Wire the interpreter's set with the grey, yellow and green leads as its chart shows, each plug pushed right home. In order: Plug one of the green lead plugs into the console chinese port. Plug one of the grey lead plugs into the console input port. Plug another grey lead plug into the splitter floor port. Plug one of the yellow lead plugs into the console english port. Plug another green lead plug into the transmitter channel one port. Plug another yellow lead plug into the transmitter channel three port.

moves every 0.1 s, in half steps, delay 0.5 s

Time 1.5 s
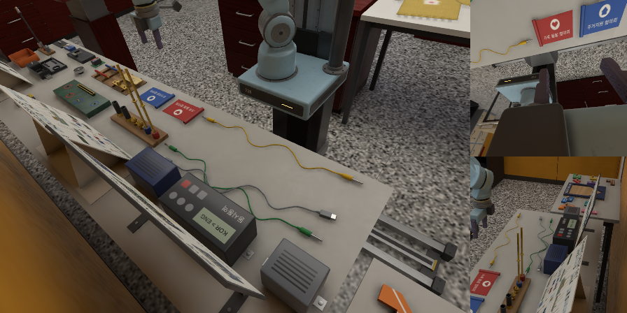C548 R429592455500600500425500566072e496504485

hold
B500504500
B500515500
B500529500
B499542500
B499551500
B500555500
B500557500
B499553500
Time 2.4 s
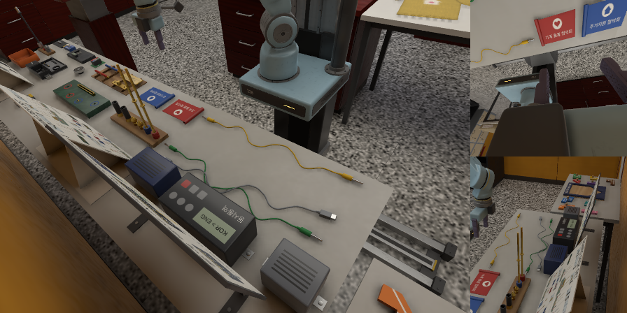C548 R436592449500600500425500566072e500504481

B499546500
B500535501
B500521501
hold
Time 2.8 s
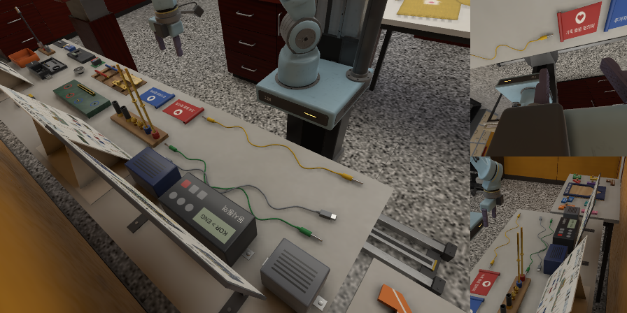C548 R452592435500600500425500566072e518504466

hold
hold
hold
hold
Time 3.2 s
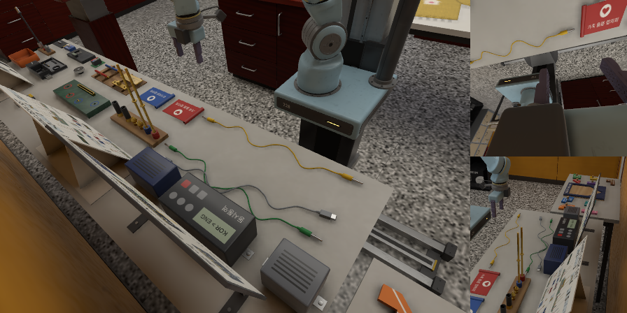C548 R465592425500600500425500566072e531504455

hold
R510508485500500500460
R522520464500498500460
R537534438500484500460
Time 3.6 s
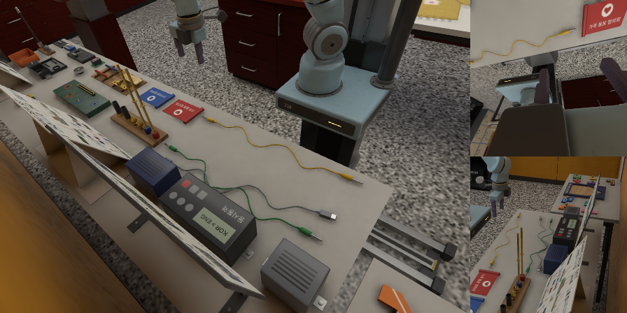C548 R464592425500600500425500566072e531504455

R549544421500470500466
R555550410500458500500
R557552406500450500500
R560554402500446500500
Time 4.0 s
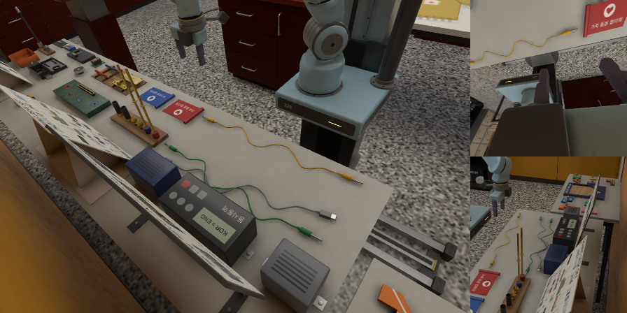C548 R467594422500600500424500565062e530504454

R561554404500446500500
R561554406498446500500
R561554404498446500500
R559552406500448500500
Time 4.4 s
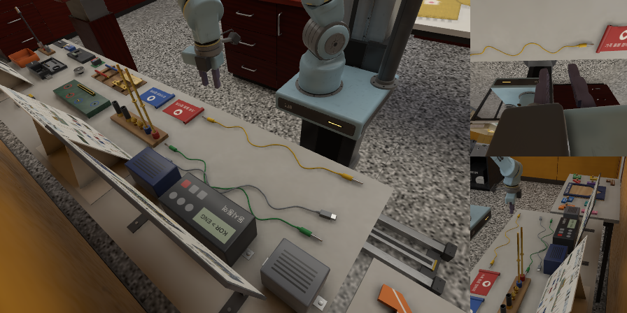C548 R479607400500600500406500535028e527507447

R559554406500448500500
R559554406498448500500
R561556406498448500500
R561556408500448500500
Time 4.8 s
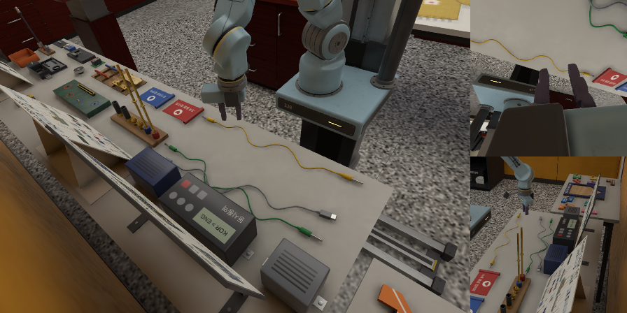C548 R491617381500600500400500500028e520512435

R561556410500448500500e487560420
R563558409498446500500
R560558412498450500500
R557556422500460500500
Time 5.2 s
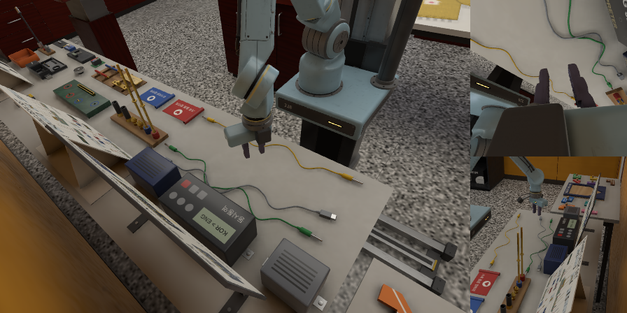C548 R506631358500600500410500456028e515522418

R550550435500472500500
R538538454498486500500
R525526473
R511512489
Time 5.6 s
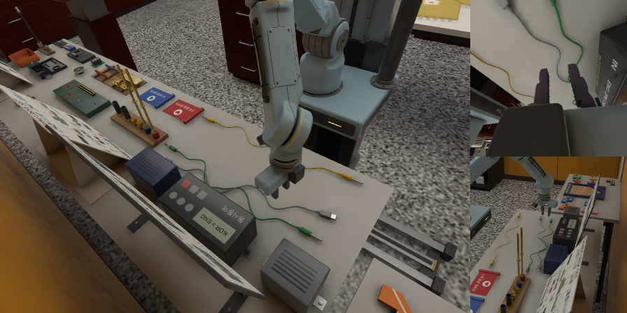C548 R517642340500600500431500428028e514536400

R502504496
hold
hold
hold
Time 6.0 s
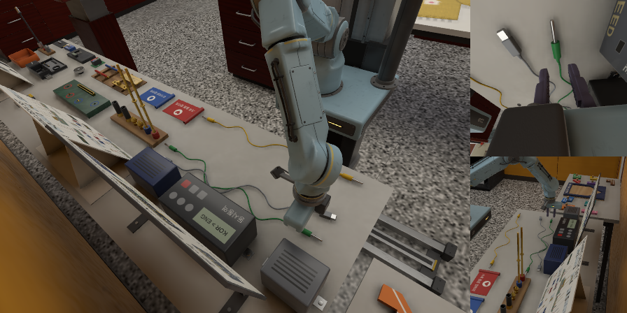C548 R526651329500600500441500419028e517545389

hold
hold
R498498502
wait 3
R498518496
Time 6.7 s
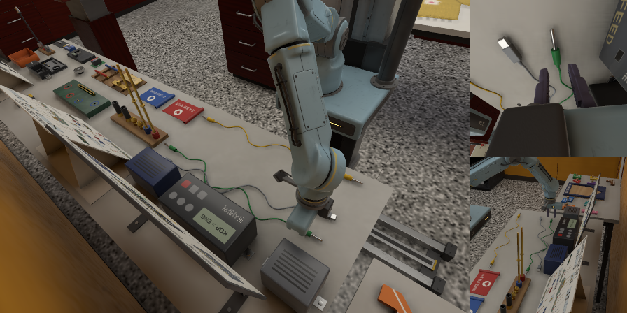C548 R526651329500600500441500419028e517546389

R497536492
R497544492
R496538496500500502472
R498522496
R500508498500500500500
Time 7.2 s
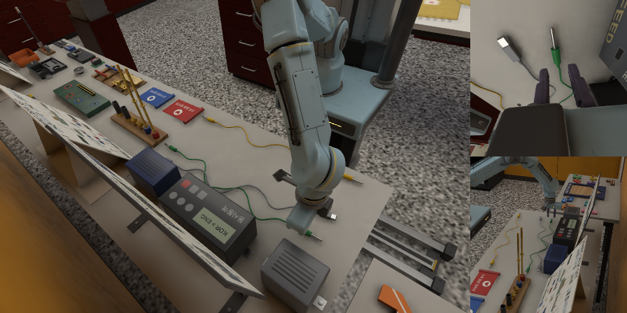C548 R526651329500600500441500419028e517546388

hold
hold
hold
hold
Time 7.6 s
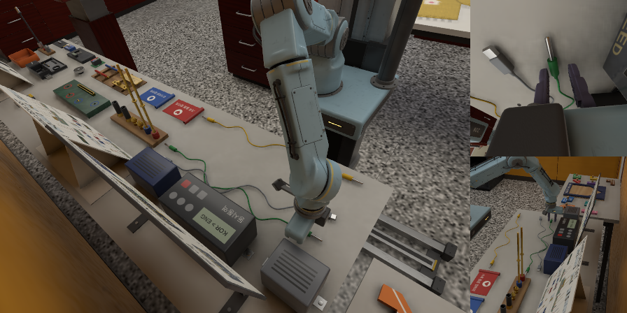C548 R525660327500600500441500419021e517552385

hold
R498478502500502500500
R496452504500508500500
R487422511500530500500
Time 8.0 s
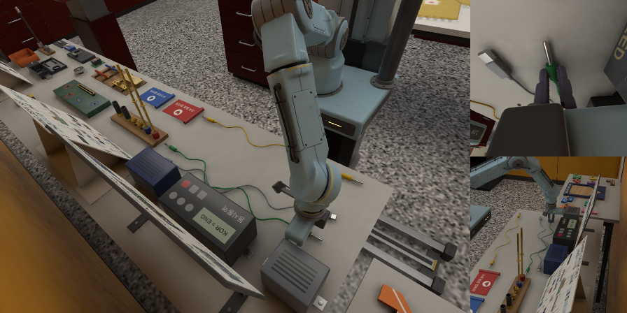C548 R525660327500600500441500419012e517552384

R475406521500554500500
R453408541500570500500
R433428557502574500500
R418456569502576498500
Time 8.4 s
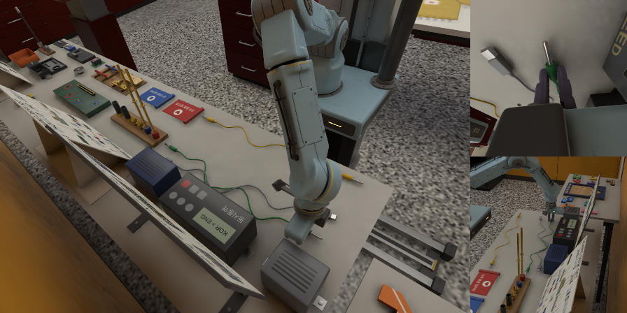C548 R525655328500600500439500421012e517548387

R413482575500576498500
R409504574500576500500
R407520572502574500500e468494533
R405536570502576500500e463508524
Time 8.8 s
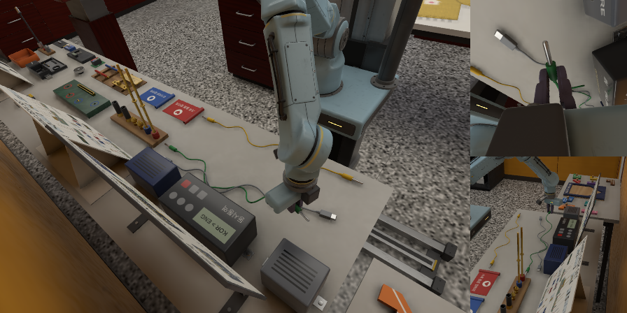C548 R515636336500600500409499459012e518533399

R410546566502574500500e464516514
R419550555500564500500
R429550542500552502500
R445544524500532502500
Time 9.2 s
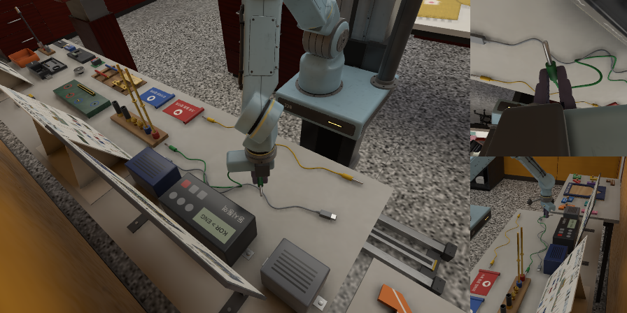C548 R496636353500600500401500516012e513529409

R467532508500512500500
R486518502
R496506502
hold
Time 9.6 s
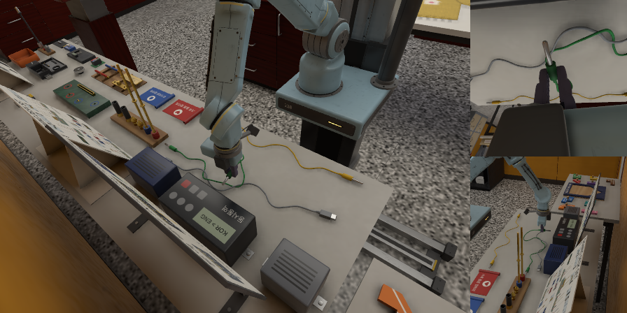C548 R478647365500600500421500561012e505534411

hold
hold
R494498503
R485498506
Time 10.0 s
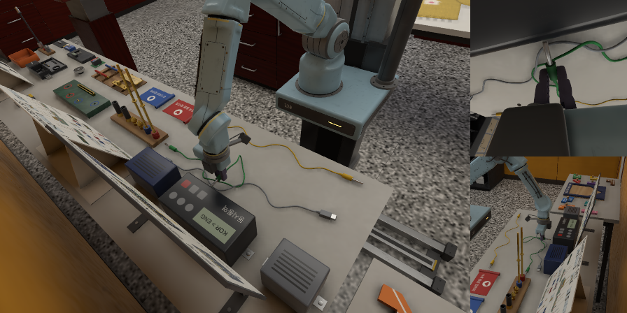C548 R473651367500600500424500565012e501537410

R479500508
R479502504500498502500
R484500496
R487500490
R491500491
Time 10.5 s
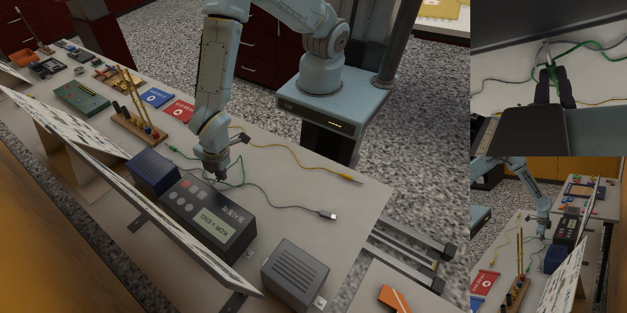C548 R472651368500600500424500565012e501537411

R493500491
R493498491
R491500489
R488500484
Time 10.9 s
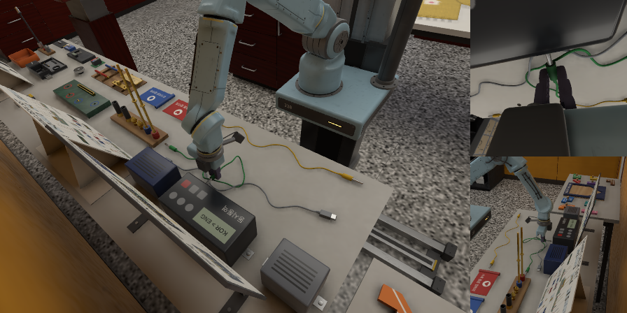C548 R468651367499600500424500565012e499539411

R482500478
R482500480
R482500478
R482500480
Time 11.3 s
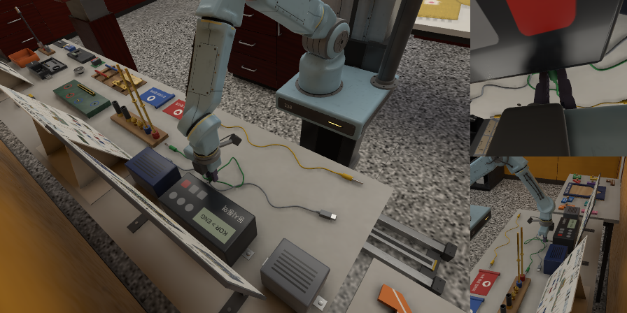C548 R467651366499600500424500565012e498540410

R480500478498500502500
R486500484
R491500491
R494498495
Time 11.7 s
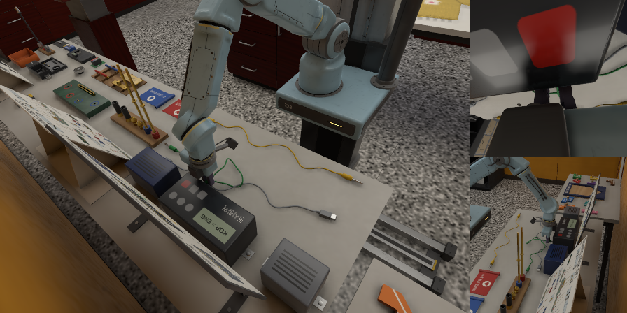C548 R464651362500600501424500565012e497543408

R500498500
R500498502
hold
hold
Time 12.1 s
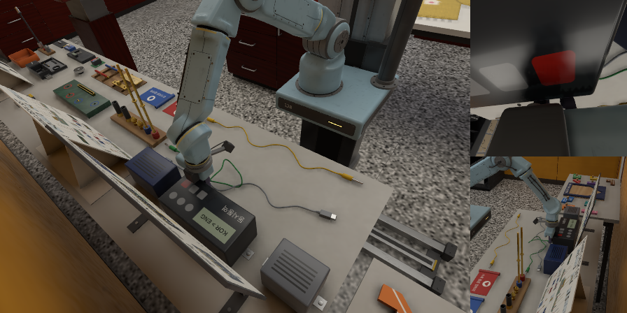C548 R462651360500600501424500565012e496544407

R500500500
hold
hold
hold
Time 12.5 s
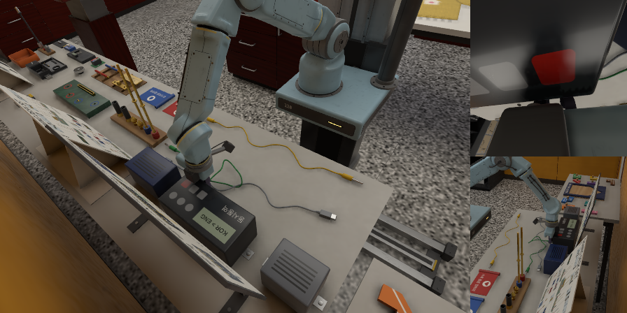C548 R462651360500600500424500565012e497544408

R500500500500500500516
hold
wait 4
R502494502
R506480503
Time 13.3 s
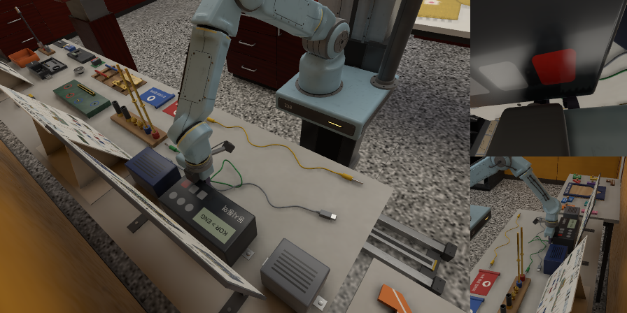C548 R462651360500600500424500565026e497544408

R509468505
R507462511500504500500
R496462520498516498500
R480464534494538495500
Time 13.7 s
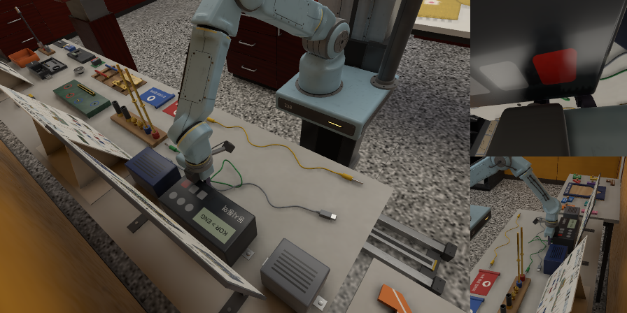C548 R462651360500600500424500565029e497543408

R463470542493556493494
R448480546491564493500
R443492544491568495500
R439500543490568497500
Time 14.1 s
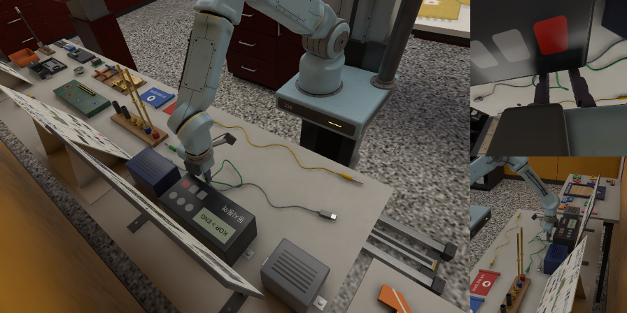C548 R463643363500600499427500569029e499538412

R437508543490568497500
R435514543488568499500
R435518541488568501500
R437522539490566503500
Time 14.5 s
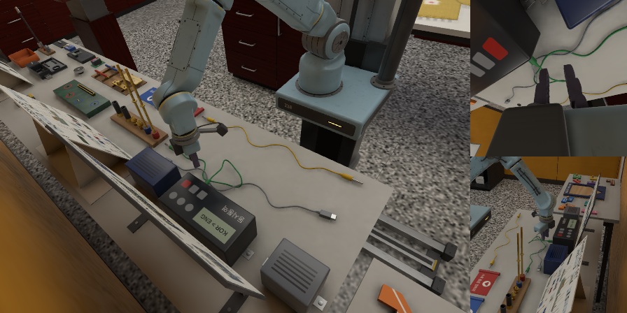C548 R453639373502600492467509594023e497535419

R439526537490564503500
R444528536492558503500
R454526531493544505500
R467524522496526504500
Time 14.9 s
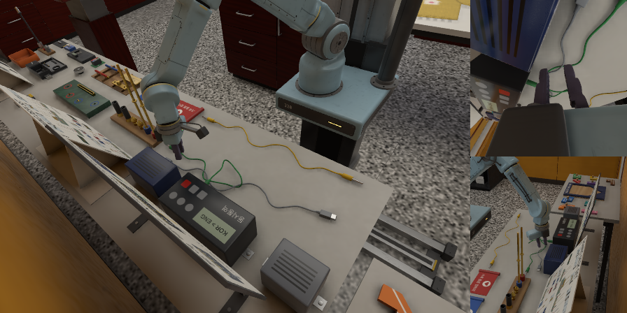C548 R439641382497599483518517597023e492537424

R478518516
R489510507
hold
hold
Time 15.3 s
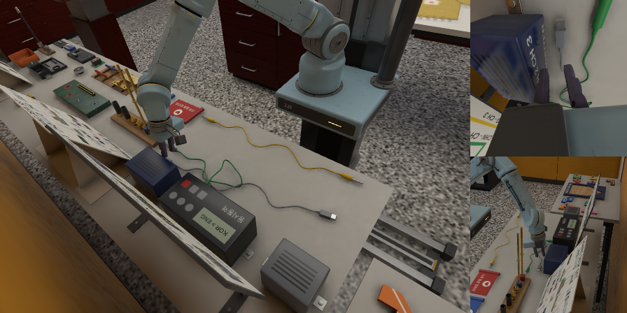C548 R427647390486597480555524580023e488541424

hold
hold
hold
hold
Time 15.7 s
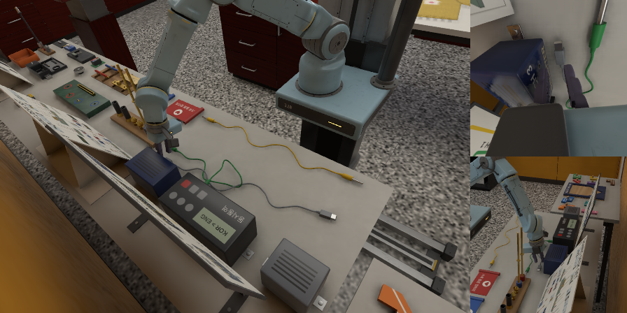C548 R424650392485597480558525577023e486543425

hold
R500500498
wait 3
R502520502
R504540502498500502500
R504544502
R502532502
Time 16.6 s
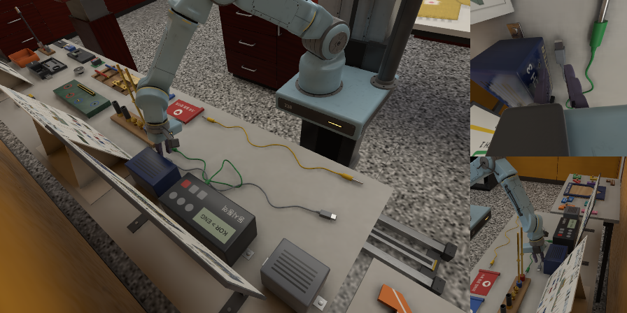C548 R425650392485597480558525577023e486543425

R502518502
R504506504
R509500511
R512500516
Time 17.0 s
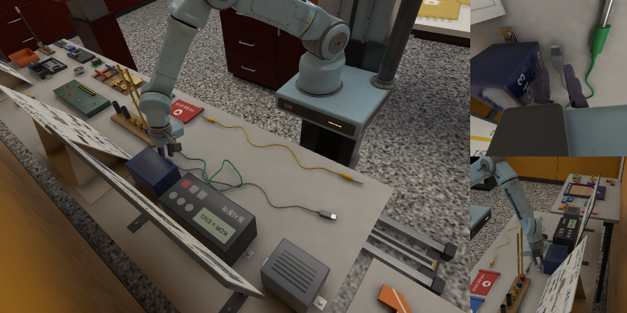C548 R425656392484597479558526577023e483547425

R512502517502500498500
R510502515504500496500
R507504509513500489500
R502508502522500484500
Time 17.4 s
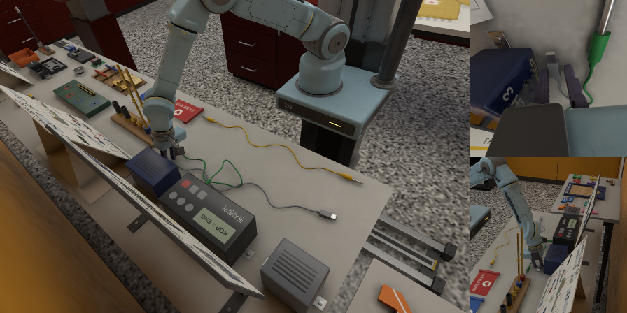C548 R426658393484596479558526577023e482547426

R500508498524500483500
R500506500522500484500
R498502502515500490500
R498504500
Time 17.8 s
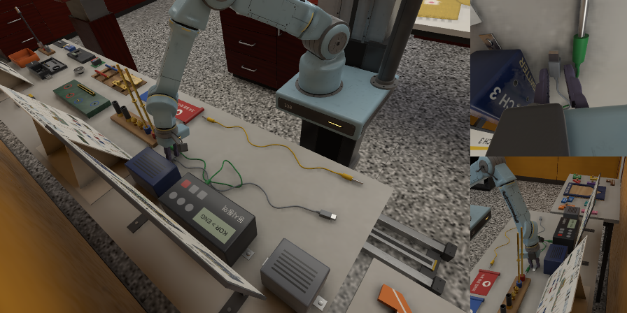C548 R428659396490598486559517579023e483547424

R500500500502500498500
hold
hold
R500500502500500500478
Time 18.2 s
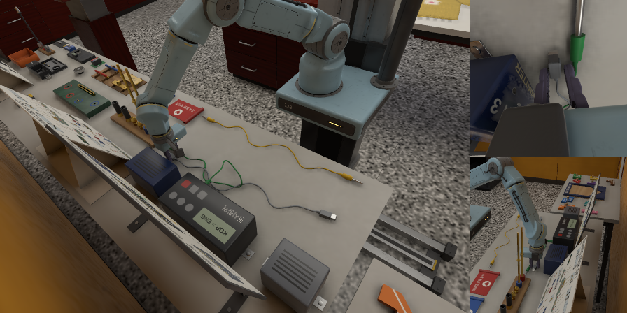C548 R428660396499600499560501580023e485553415

hold
hold
hold
hold
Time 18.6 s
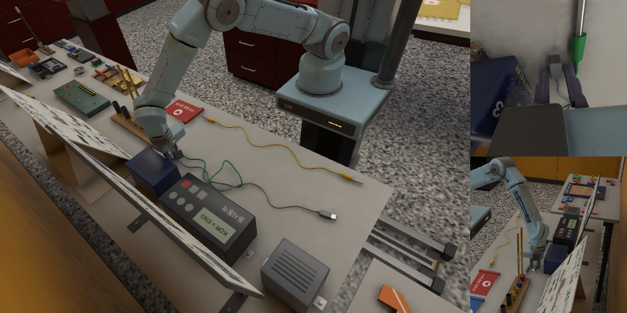C548 R428660396500600500560500580023e485553415

hold
hold
hold
R506482503
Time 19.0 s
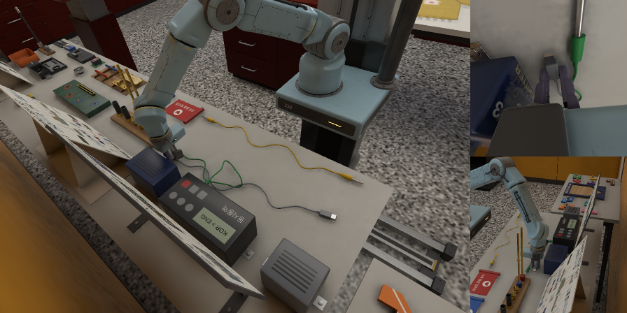C548 R428660396500600500560500580015e485553415

R515460506500498500500
R534432506500484500500e531436524
R554416500500466500500
R574418486500454500500
R592434468500448500500
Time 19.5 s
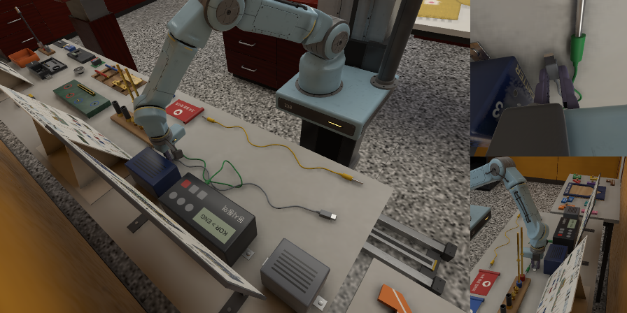C548 R429659396500600500560500580015e485552415

R600454453500446498500
R605470444502444498500
R602486435502446500500
R601496431500446500500
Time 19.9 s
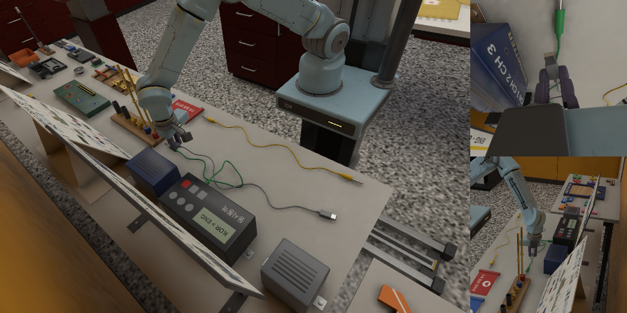C548 R440642396499600499541501591015e495536420

R599506427500446498500
R595514424500446498500
R592520420500446500500
R588526420500446500500
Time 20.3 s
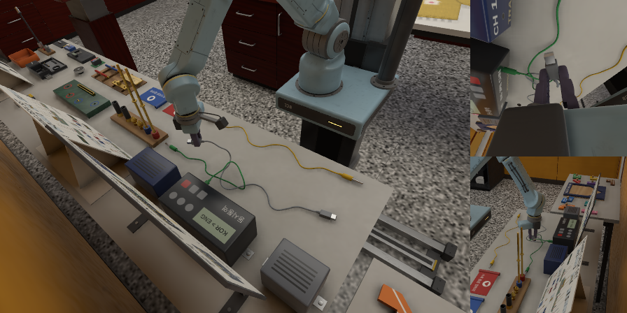C548 R462635384500600500501500600015e508526418

R582534415500446500500
R575538412498448500500
R560542416498456500500
R541542426500468500500
